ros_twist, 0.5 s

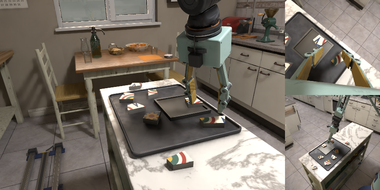R 809 -21 72, 26 18 -95, 53 -85 -2, 87. Camera 435 -531 365, 27 88 -40, 95 -30 -4

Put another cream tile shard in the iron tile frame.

twist: {linear: {x: -0.004, y: -0.073, z: -0.003}, angular: {x: 0.14, y: -0.20, z: 0.57}}
gripper: {position: 0.087}
